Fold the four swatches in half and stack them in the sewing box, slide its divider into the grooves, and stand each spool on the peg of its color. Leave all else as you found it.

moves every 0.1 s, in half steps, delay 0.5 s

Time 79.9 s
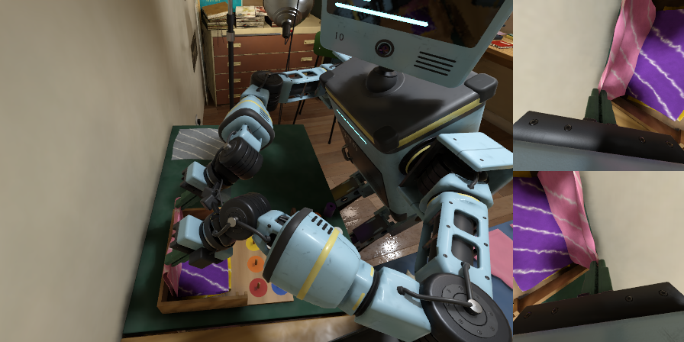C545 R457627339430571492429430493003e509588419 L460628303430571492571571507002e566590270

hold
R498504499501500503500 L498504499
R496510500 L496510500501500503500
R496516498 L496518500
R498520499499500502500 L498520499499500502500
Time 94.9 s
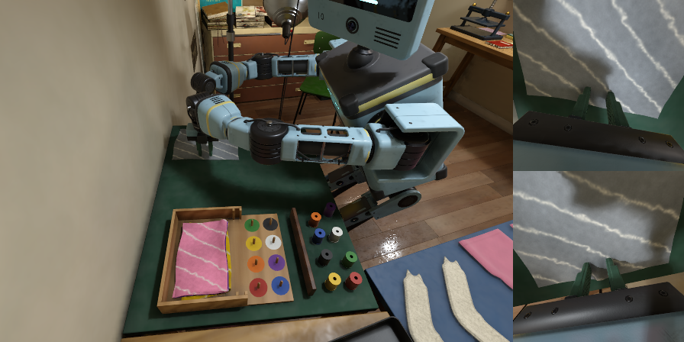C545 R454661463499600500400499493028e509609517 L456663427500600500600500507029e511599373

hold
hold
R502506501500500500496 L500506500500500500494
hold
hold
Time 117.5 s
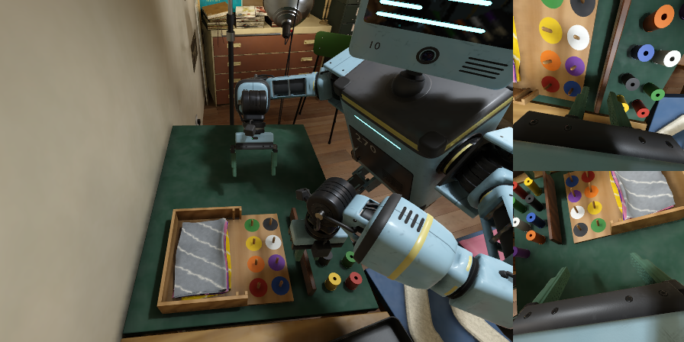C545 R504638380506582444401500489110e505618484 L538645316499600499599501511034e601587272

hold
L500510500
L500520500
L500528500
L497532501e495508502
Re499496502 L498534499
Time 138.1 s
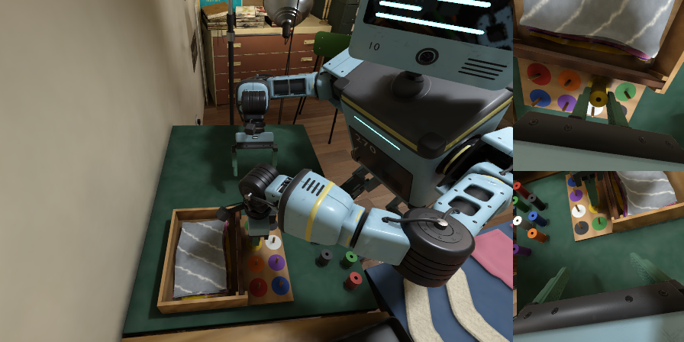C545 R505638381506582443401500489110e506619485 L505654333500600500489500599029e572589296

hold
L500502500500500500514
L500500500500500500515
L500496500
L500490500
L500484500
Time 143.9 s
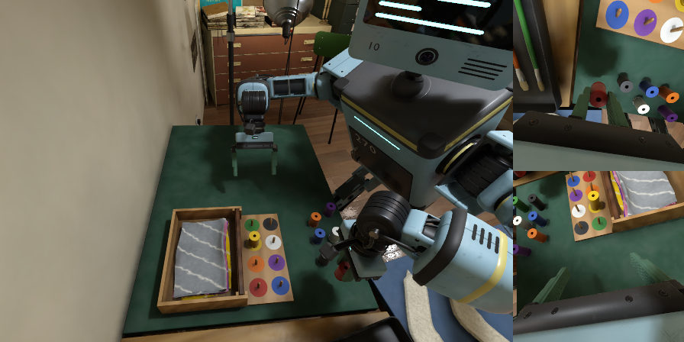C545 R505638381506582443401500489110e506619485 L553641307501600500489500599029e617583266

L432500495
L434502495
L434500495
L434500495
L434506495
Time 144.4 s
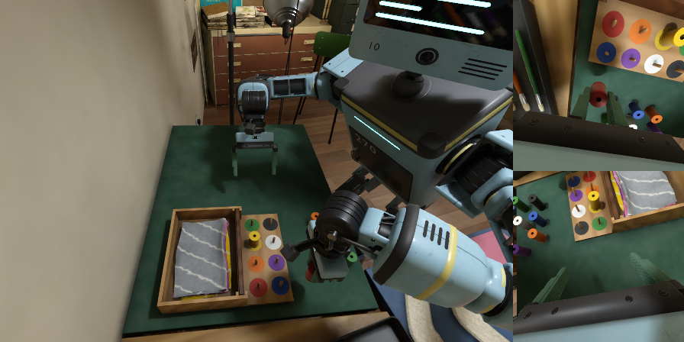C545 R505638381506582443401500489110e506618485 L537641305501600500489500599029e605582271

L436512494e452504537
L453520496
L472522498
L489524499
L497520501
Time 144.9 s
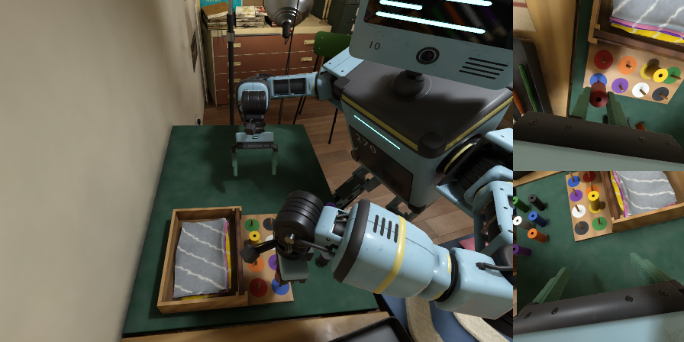C545 R505638381506582443401500489110e506618485 L519641304501600500489500599029e591584279

L500514500
hold
hold
hold
L503500499
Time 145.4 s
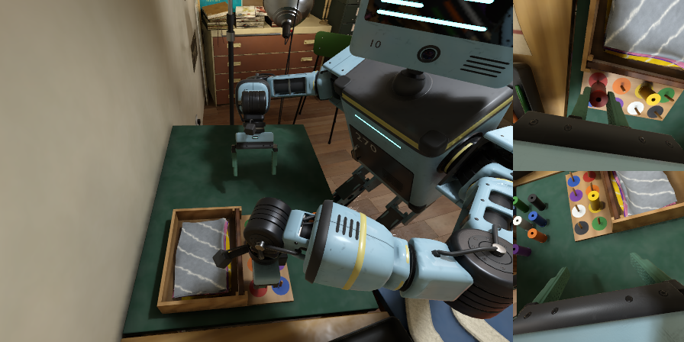C545 R505638381506582443401500489110e506618485 L508646303500600500489500599029e583586285

L502500496
L502502496
L500504500
L500506500
L500508500
L500508500
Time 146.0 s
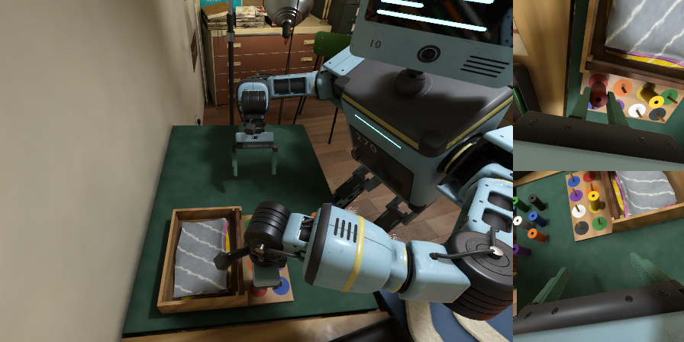C545 R505638381506582443401500489110e506618485 L508648303500600500489500599029e583587285

L500508500
L500506500
L500506500
hold
hold
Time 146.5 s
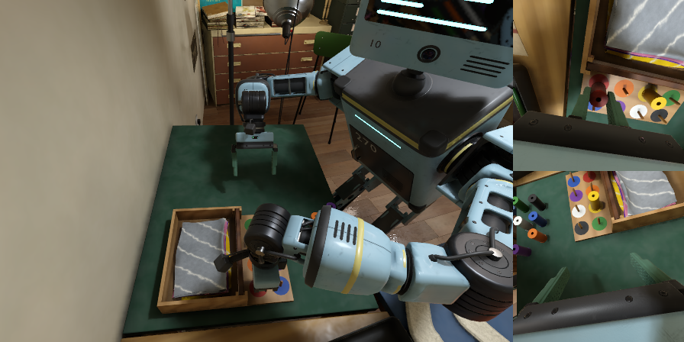C545 R505638381506582443401500489110e506618485 L509649303500600500489500599029e583588285

hold
L500506500
L500514500
L500518500
L500518500
L500516500
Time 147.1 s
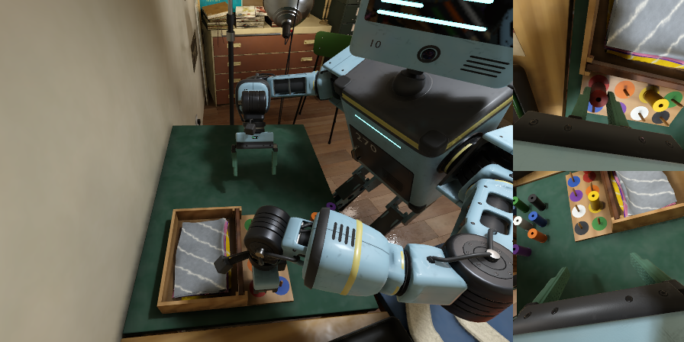C545 R505638381506582443401500489110e506618485 L509651303500600500489500599029e583589285

L500512500
L500506500
L500504500
hold
hold
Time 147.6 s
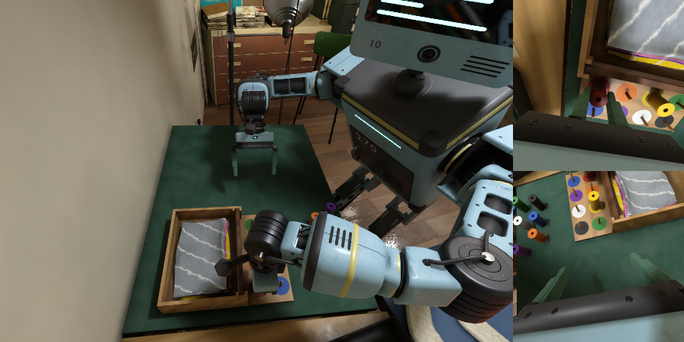C545 R505638381506582443401500489110e506618485 L509655303500600500489500599029e583591285

L500502500500500500515
L500500500
L500498500
L500492500
L500482500
L500476500
L500468500e500480500
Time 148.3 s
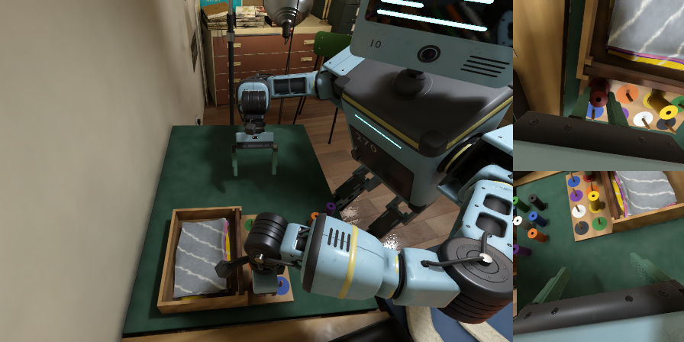C545 R505638381506582443401500489110e506618485 L509656303500600500489500599030e583591285

L504462502e503476499
L519460507e516474490
L537460511
L557476516
L566484520
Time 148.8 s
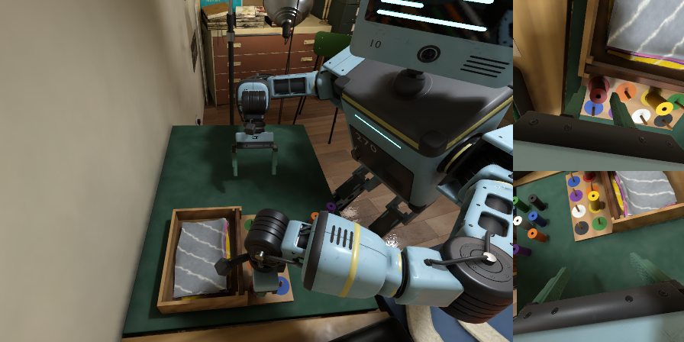C545 R505638381506582443401500489110e506618485 L509652303500600500489500599044e583589284

L569494522
L570498520
L569502522e548492474
L569502522e543490478
L571502522
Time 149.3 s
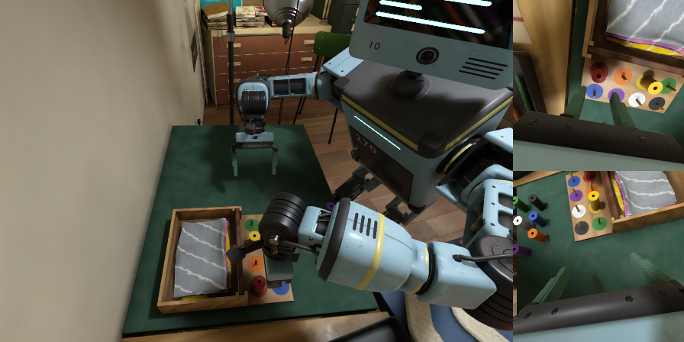C545 R505638381506582443401500489110e506618485 L518643306500600500489500599044e591583278

L572502521
L571502522
L569504522
L568504521
L568506521e539496487
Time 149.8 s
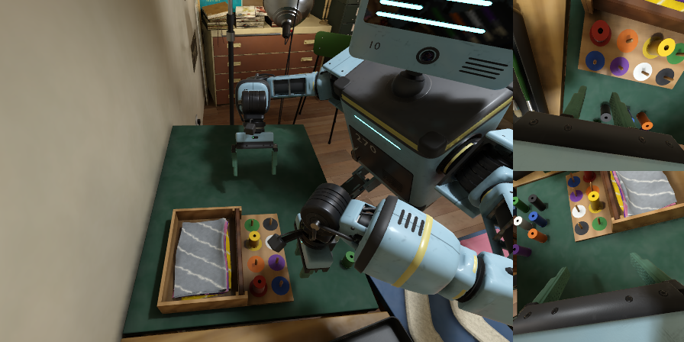C545 R505638381506582443401500489110e506618485 L534642311499600500489500599044e601582273

L568510521
L566516520
L554528517
L539540512
L519544507
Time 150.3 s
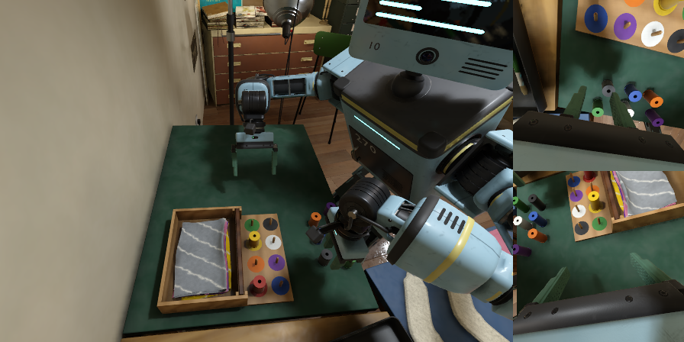C545 R505638381506582443401500489110e506618485 L555643317500600500489500599044e615583267

L505542503
L500536500
L500528500
L500514500
hold
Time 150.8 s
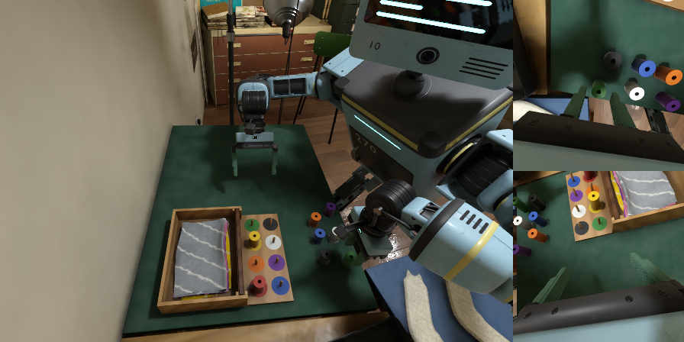C545 R505638381506582443401500489110e506618485 L569651322500600500489500599044e621587265

hold
L500500500500500500460
L500500500500500500460
L500500500500500500460
hold
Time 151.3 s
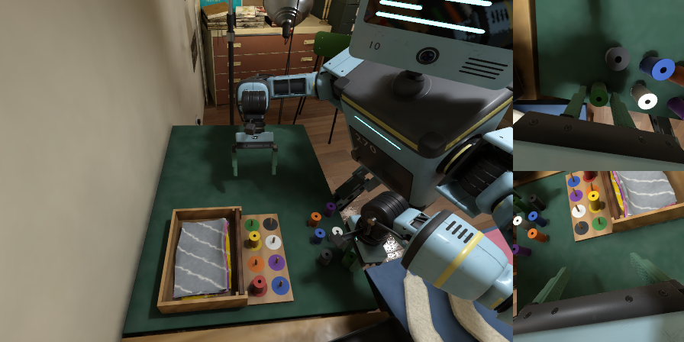C545 R505638381506582443401500489110e506618485 L570658322500600500489500599044e620590265

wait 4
L500492500
Re500502500 L500480500e502484501
L500470500e502476501
L500464500
L500460500
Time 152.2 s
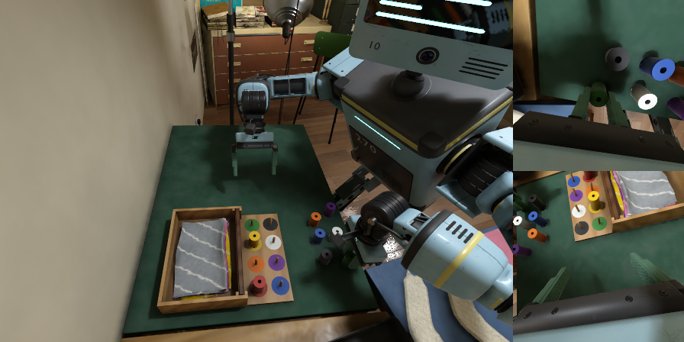C545 R505638381506582443401500489110e506618485 L570658322500600500489500599029e620590265

L495458502
L476458509
L457462517
L443474522
L441486523
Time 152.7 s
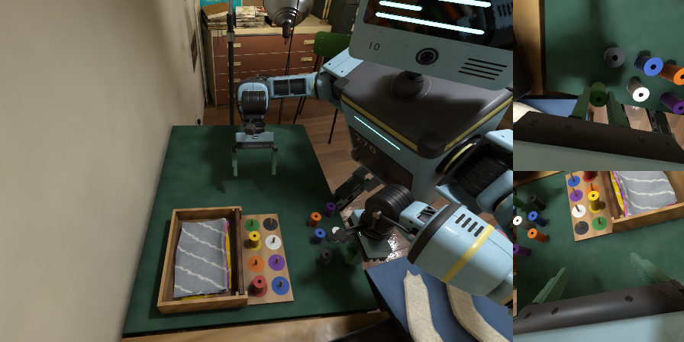C545 R505638381506582443401500489110e506619485 L570651322500600500489500599029e621586265

L441496523
L441500523
L440500525e445494527
L440500525e445490532
L438500524
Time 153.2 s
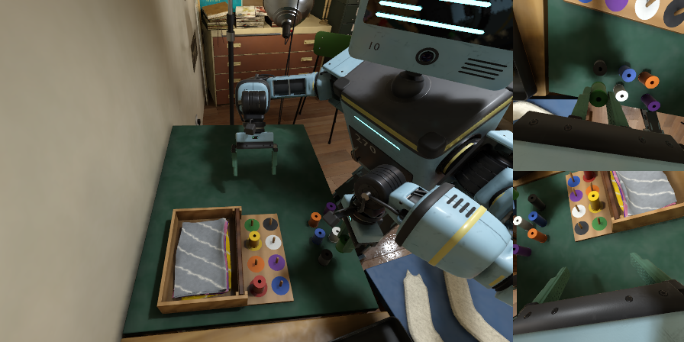C545 R505638381506582443401500489110e506619485 L560641326500600500489500599029e613581268

L438500524
L437500526
L437500526
L437500526
L438500524
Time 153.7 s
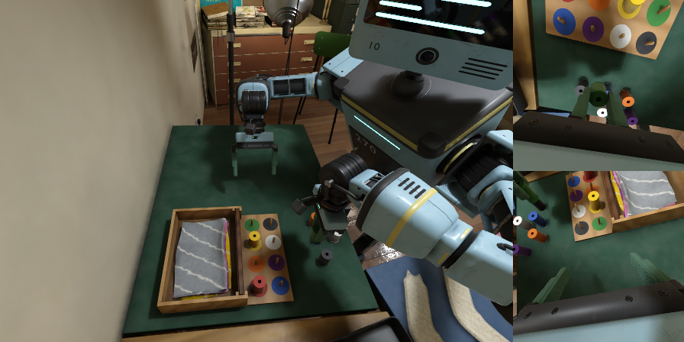C545 R505638381506582443401500489110e506619485 L544641332500600500489500599029e598579275

L438500524
L438500524e460500543
L438500524e461500546
L441500523e463502547
L442508524e462508548
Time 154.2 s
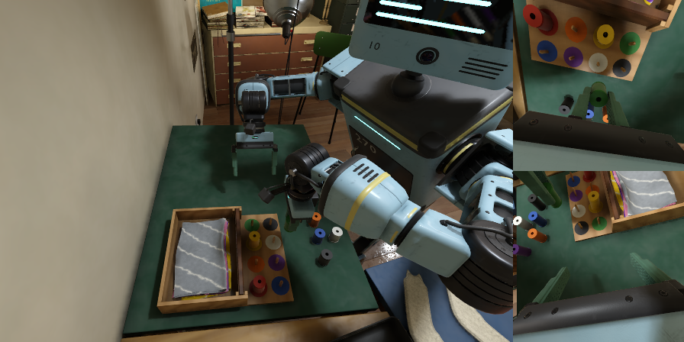C545 R505638381506582443401500489110e506619485 L527641339500600500489500599029e584580285

L446514521
L463520513
L481522507
L493522501
L497520501
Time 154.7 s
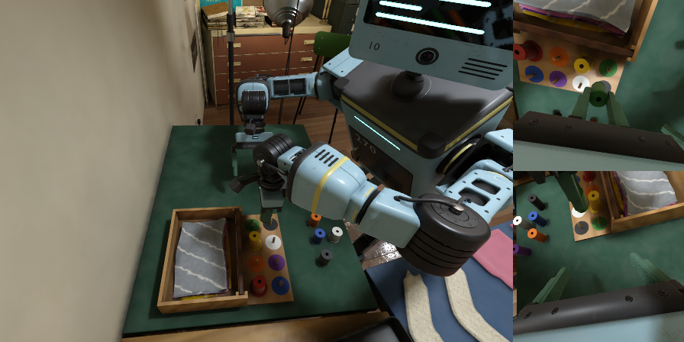C545 R505638381506582443401500489110e506619485 L510641345500600500489500599029e572581298

L499512502
hold
hold
L502500501
L502502501
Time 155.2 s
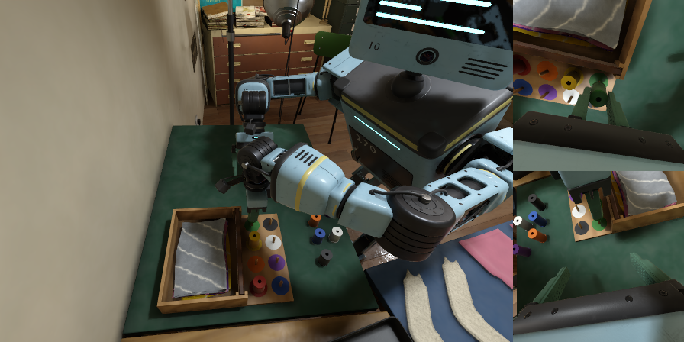C545 R505638380506582443401500489110e506619485 L503647348500600500489500599029e567586305

L500504500
L500504500
L500506500
L500506500
L500506500
L500506500
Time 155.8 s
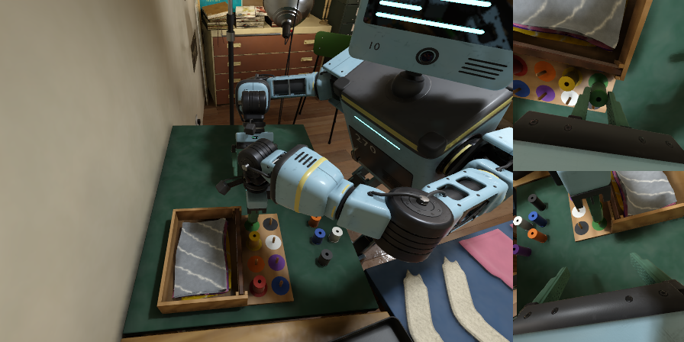C545 R505638381506582443401500489110e506619485 L503648348500600500489500599029e567586305

L500508500
L500506500
hold
hold
L500508500
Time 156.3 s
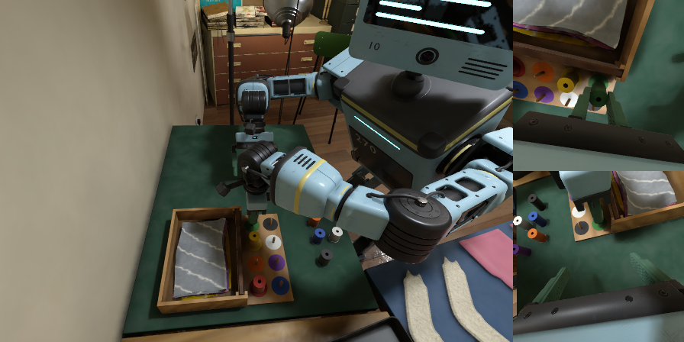C545 R505638381506582443401500489110e506619485 L503650348500600500489500599029e567587305

L500514500
L500518500
L500518500
L500516500
L500512500
L500510500
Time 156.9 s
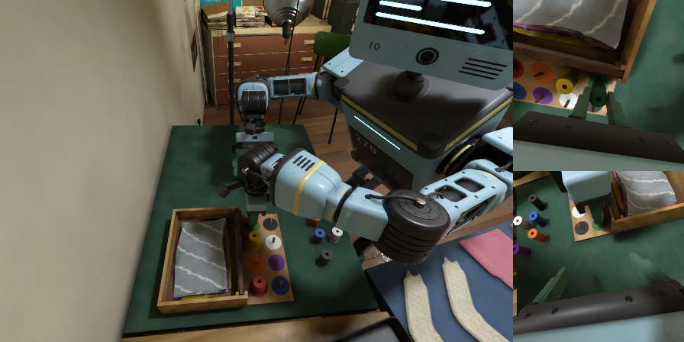C545 R505638381506582443401500489110e506619485 L503651348500600500489500599029e567588305

hold
hold
hold
L500506500500500500514
L500504500500500500515
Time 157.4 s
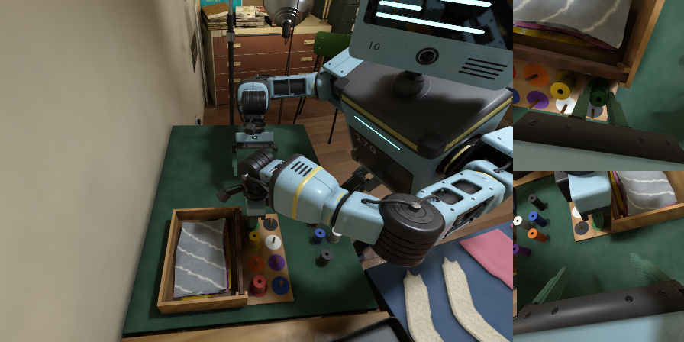C545 R505638381506582443401500489110e506619485 L503656348500600500489500599029e567590305

L500500500
L500490500
L500482500
L500474500e502478501
L500466500
L504460502
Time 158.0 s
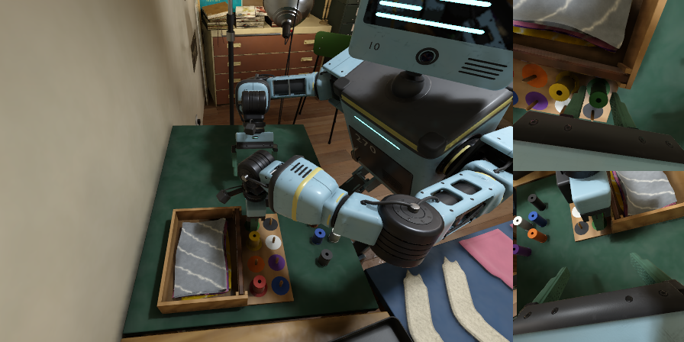C545 R505638381506582443401500489110e506619485 L503656348500600500489500599044e567591305

L523460502
L543464503
L560476504
L567486507
L569496508e530486465
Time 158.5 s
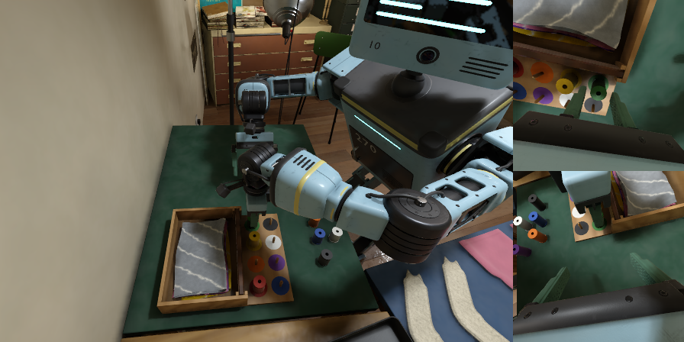C545 R505638381506582443401500489110e506618485 L504649348500600500489500599044e567586305

L570500506e529488467
L570502506e527490471
L570502506e526492473
L569502508
L569504508
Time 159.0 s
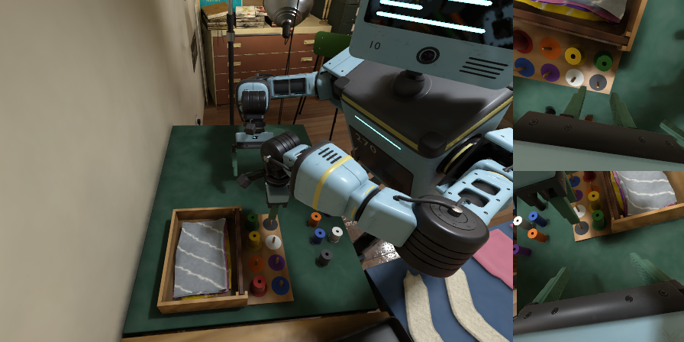C545 R505638381506582443401500489110e506618485 L519643350499600500489500599044e574581296

L567508507
L565514506
L557528505
L545540503e506514492
L523546502e499516497
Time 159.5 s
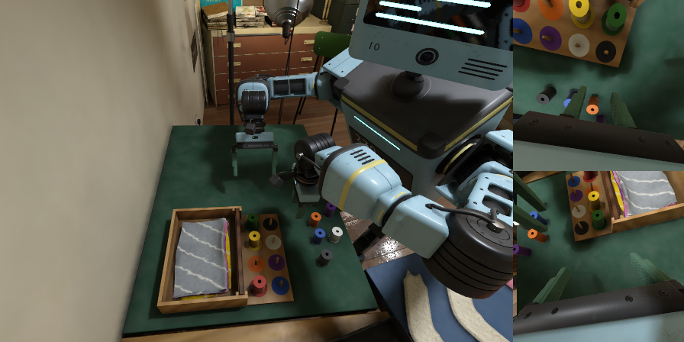C545 R505638381506582443401500489110e506619485 L536643352499600500489500599044e580579289

L508544502
L502538501
L497526501
L500516500
hold
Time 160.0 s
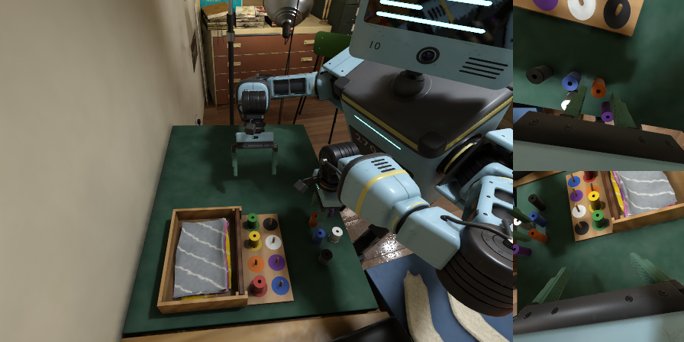C545 R505638380506582443401500489110e506618485 L551650353499600500489500599044e584581285

hold
L500500500500500500460
L500500500500500500460
L500500500500500500460
L500500500500500500471
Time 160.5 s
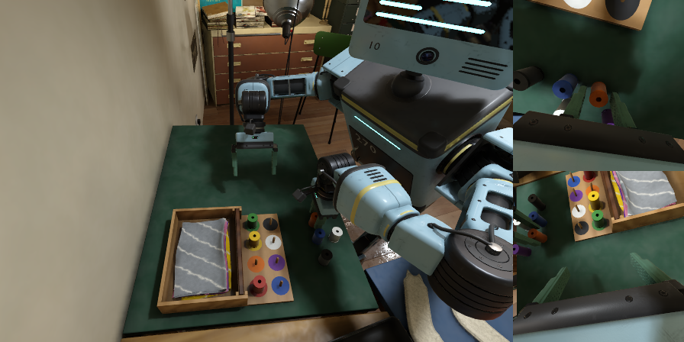C545 R505638381506582443401500489110e506619485 L551658353500600500489500599044e583586285

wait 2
L500490500
L500478500
L500468500
L500464500
L498458499
L494456495
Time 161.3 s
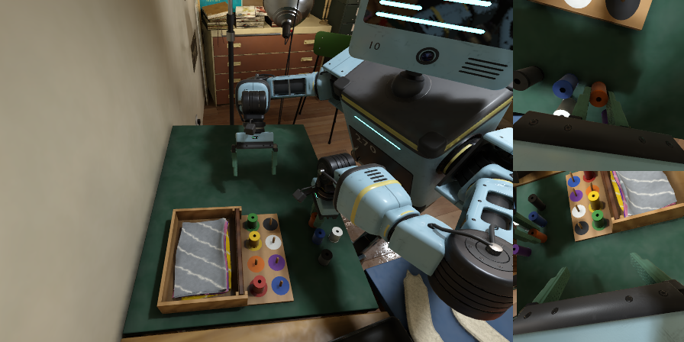C545 R505638381506582443401500489110e506619485 L551658353500600500489500599028e583586285

L477458483
L462464469e511482496
L453476463e509490495
L452490462e503498499
L452496462e500502500
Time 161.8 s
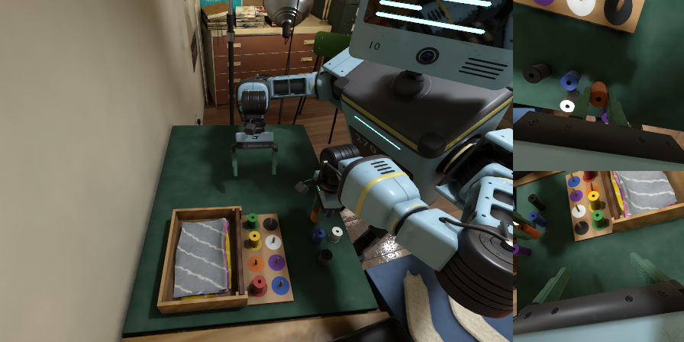C545 R505638381506582443401500489110e506619485 L551648353500600500489500599028e585580284

L452498462
L452500462
L450500461
L450500461
L448500460
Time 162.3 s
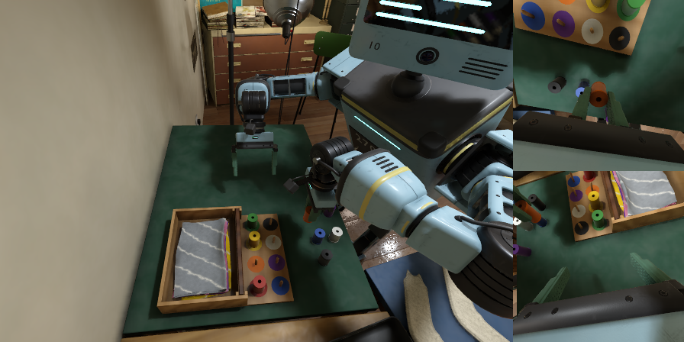C545 R505638381506582443401500489110e506618485 L541641345500600500489500599028e586578283

L448500460e489500510
L450500461
L452500462
L452500462
L450508461
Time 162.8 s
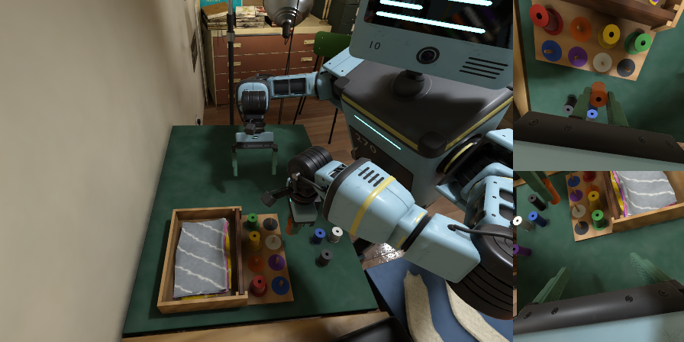C545 R505638381506582443401500489110e506618485 L528641335500600500489500599028e586580284

L451514464
L466520473
L483522485
L494522495
L498520499
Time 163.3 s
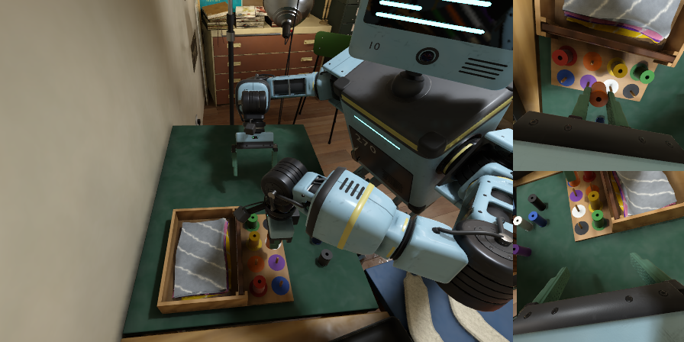C545 R505638381506582443401500489110e506619485 L515641324500600500489500599028e582582287

L500512500
L500504500
hold
hold
L500500500
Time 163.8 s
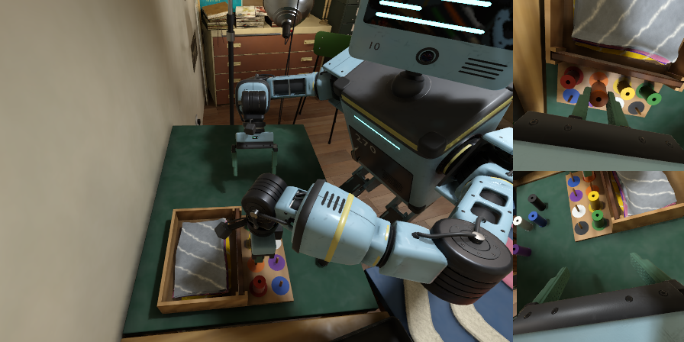C545 R505638381506582443401500489110e506619485 L507646318500600500489500599028e578586289

L500502500
L500504500e499492502
L500504500e499492502
L500504500e497504501
L500506500e497506501
L499508497
L500508500
L500508500
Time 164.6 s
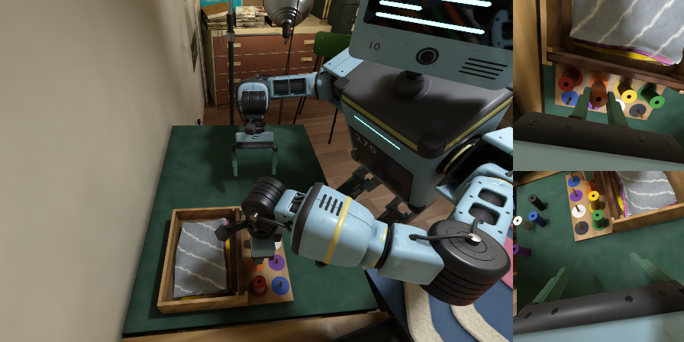C545 R505638381506582443401500489110e506619485 L507648318500600500489500599028e578586290

L500506500
hold
hold
hold
L500506500
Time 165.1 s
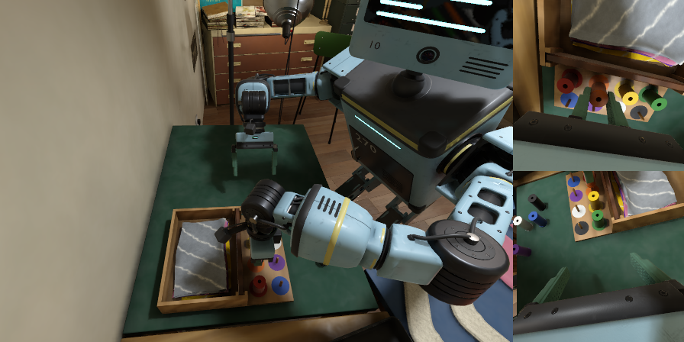C545 R505638381506582443401500489110e506618485 L507650318500600500489500599028e578587290

L500514500
L500518500
L500516500
L500512500
L500510500
L500508500
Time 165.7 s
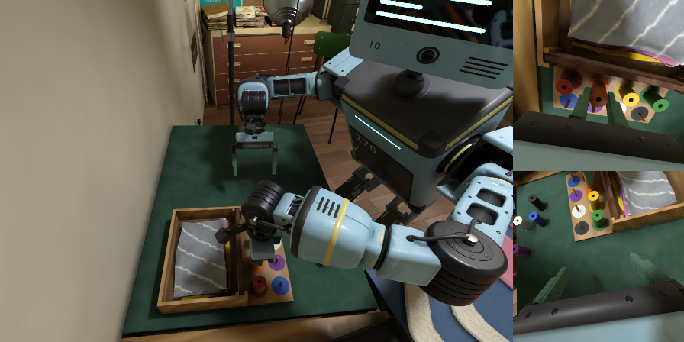C545 R505638381506582443401500489110e506618485 L507651318500600500489500599028e578588290

hold
L500502500
hold
hold
hold
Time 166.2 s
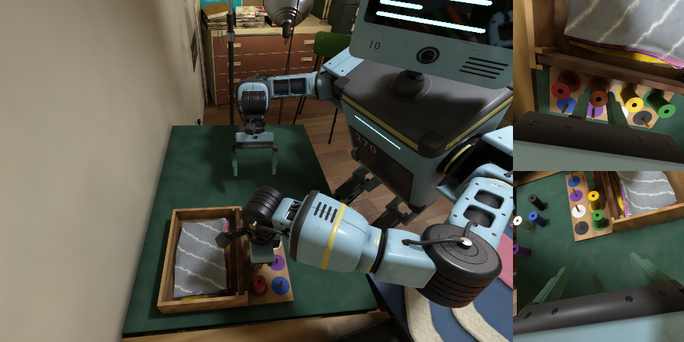C545 R505638381506582443401500489110e506618485 L507655318500600500489500599028e578590290

L500498500500500500515
hold
L500494500
L500490500
L500484500
L500476500
L500466500
